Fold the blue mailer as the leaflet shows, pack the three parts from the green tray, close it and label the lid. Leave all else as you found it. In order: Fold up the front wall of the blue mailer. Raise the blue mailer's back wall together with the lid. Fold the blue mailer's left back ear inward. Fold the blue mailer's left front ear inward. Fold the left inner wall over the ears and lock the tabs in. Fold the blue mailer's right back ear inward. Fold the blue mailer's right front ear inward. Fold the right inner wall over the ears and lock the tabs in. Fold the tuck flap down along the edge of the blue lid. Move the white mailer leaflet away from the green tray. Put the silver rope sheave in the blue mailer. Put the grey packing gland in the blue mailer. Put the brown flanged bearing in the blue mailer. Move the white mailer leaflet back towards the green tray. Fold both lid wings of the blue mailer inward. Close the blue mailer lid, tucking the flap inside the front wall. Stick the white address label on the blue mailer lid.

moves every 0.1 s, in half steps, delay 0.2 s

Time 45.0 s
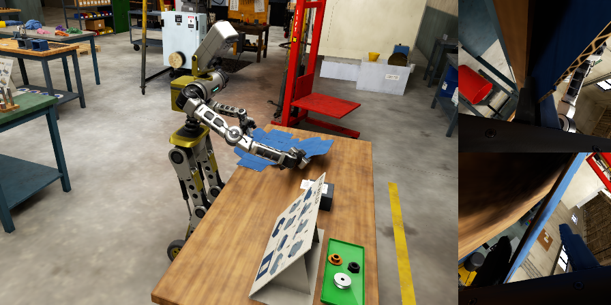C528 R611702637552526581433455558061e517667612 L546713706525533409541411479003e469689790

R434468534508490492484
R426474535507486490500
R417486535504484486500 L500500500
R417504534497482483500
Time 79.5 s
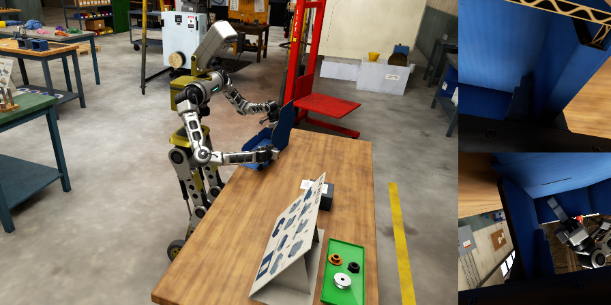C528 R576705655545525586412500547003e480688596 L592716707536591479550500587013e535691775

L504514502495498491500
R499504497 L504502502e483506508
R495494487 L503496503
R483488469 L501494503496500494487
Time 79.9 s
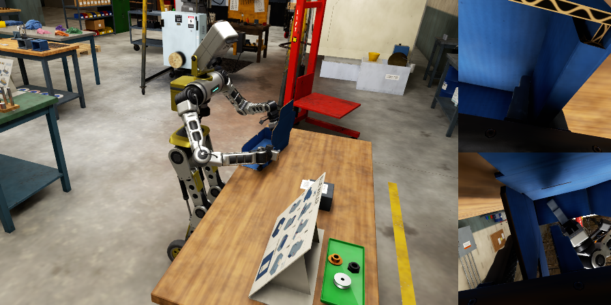C528 R575706655545525586411500546041e480688596 L592716707536591479549500587013e535690775

R470480443
R464474423499500502500 L502500501
R475478417491498505500 L507500499499498497500
R498482420483496508510 L517500497500496500500
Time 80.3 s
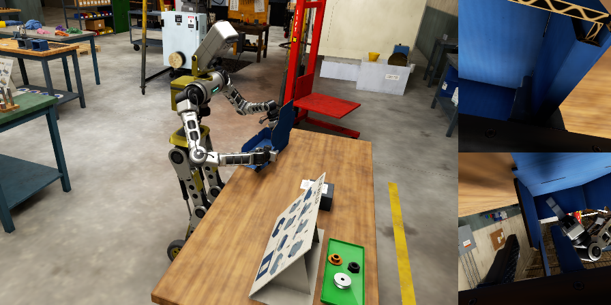C528 R571702645544525586411499546041e476686592 L592715708538590478549500587009e534691776

R531488424470496513500 L533502495500494500500
R557498435460496517500 L544502493500492500500
R572510466459496519500 L549500493500490500500
R573522497461498520500 L547500492499490497500
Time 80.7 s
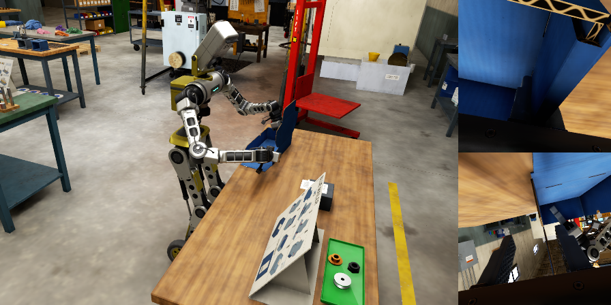C528 R573698628540542581410500544051e477677585 L597715707539590479546500589009e536690774

R559524515469500515500 L536500494499492497500
R539520520479500508500 L523500497
R520512513 L512500499500498500500
hold
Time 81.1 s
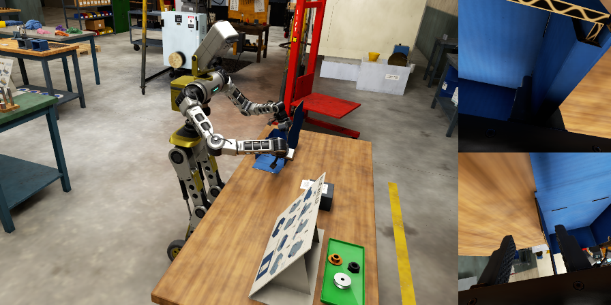C528 R587703627531566568409500542051e496668589 L606714705541589482540500591009e540689769

R500502500500502500500
L498500499
hold
hold
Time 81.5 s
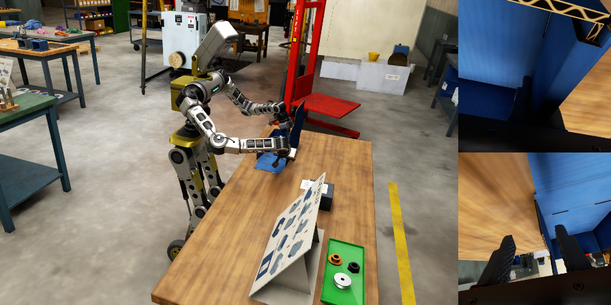C528 R589703628531568566410500543051e499667591 L607714705541590482540500592009e541689768

hold
R504510511
R509522524
R512538536
R509544543
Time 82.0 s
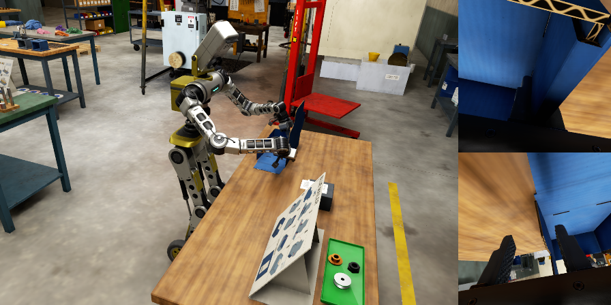C528 R590706631531568566410500543051e500668592 L607714705541590482540500592009e541689768

R491534540
R471520526
R457508518
R451502518
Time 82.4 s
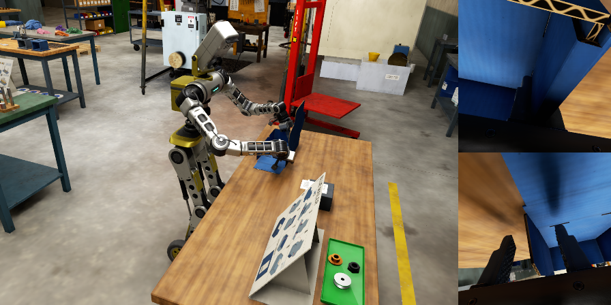C528 R589713638531568566410500543051e501671595 L607715705541590482540500592009e541689768

R457500523
R467498531
R476498540
R484498546
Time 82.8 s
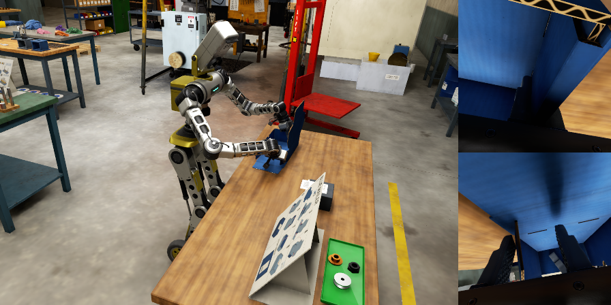C528 R580713643532568566410500543051e493674590 L607714705540590482541500591009e541689768

R492500549
R498500549500498500519
R504500545
R507500543500500500531
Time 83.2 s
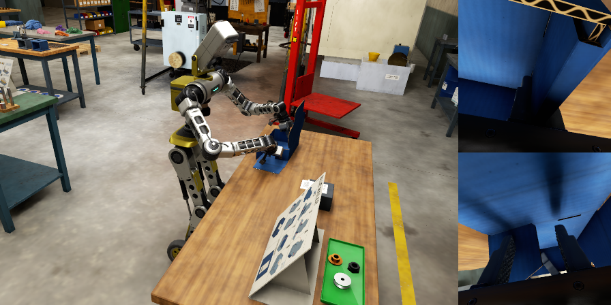C528 R577713654531568566410500543059e492675591 L607714705541590482540500592009e541689768

R509500539
R514500532
R515500524
R516500518
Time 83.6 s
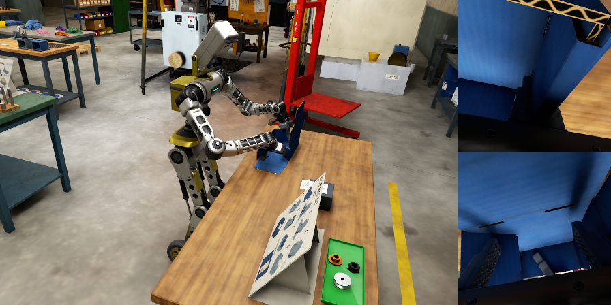C528 R578713662531569566410500543090e495676594 L607714705541590482540500592009e541689768

R519500511
R518500508
R514500504
R510500502
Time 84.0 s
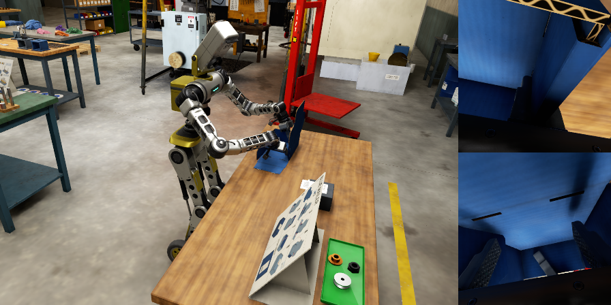C528 R582713665531569566410500543090e499676598 L607714705541590482540500592009e541689768

hold
hold
hold
R500500500500500500480
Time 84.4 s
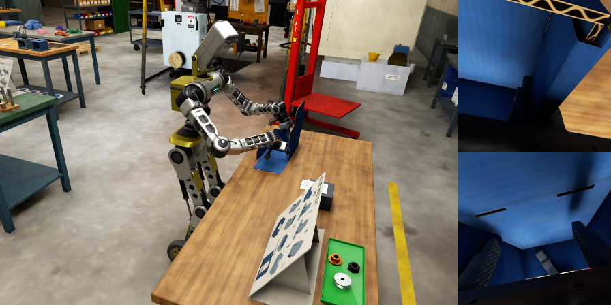C528 R584713666531569566410500543090e501676599 L607715705541590482540500592009e541689768

R493500495
R487500490
R476494481
R466486474499498502510
R458464471495498502500
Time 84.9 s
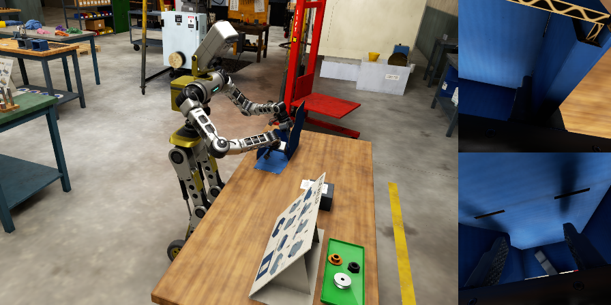C528 R582713664531569566410500543070e498676597 L607714705541590482540500592009e541689768

R455442469492496503500
R446436469491496505500
R434444475491496505500
R421462485491496505500
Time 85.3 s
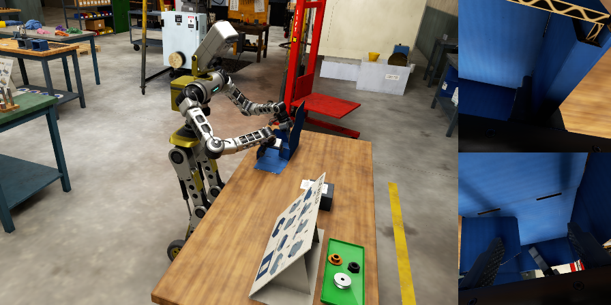C528 R572703658529572563409500541080e492670587 L607714705541590482540500592009e541689768

R409478493492498503500 L502500501
R401488496494500504500 Le495506496
R400494498496500505500
R408506501497498503500
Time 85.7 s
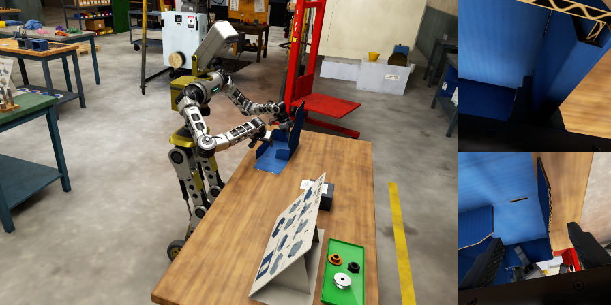C528 R556696655526576559408501540080e484666581 L607715705540590482540500592009e541689768

R426520504497498503500
R459538508
R489548510
R500532509500500500500
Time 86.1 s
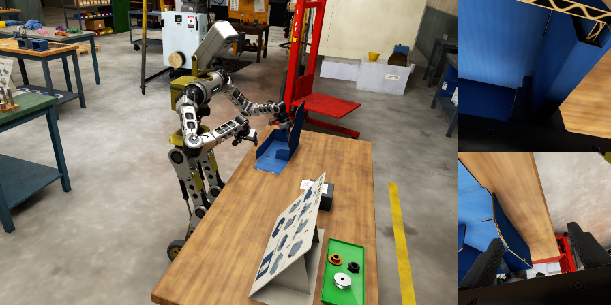C528 R537697655525579557408500540080e470663575 L607714705541590482540500592009e541689767

hold
hold
R501500498
R502502501
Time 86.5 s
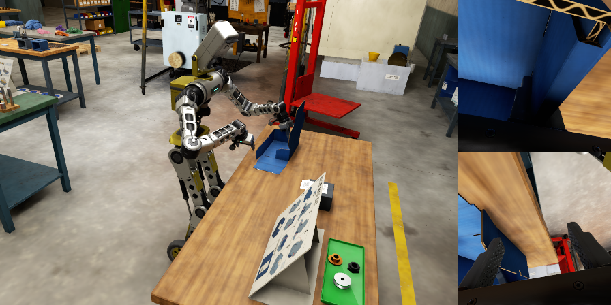C528 R535704656524579557408500540080e469666576 L607715705541590482540500592009e541689767

R504508506
R504516515
R509528524500502500500
R515536526500504500500
R526530511
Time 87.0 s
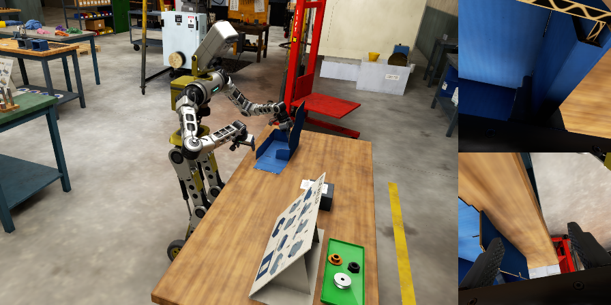C528 R536706659525579556408500540080e471669578 L607715705541590482540500592009e541689767

R537520495500502500500
R544510484
R547504482
R547500488
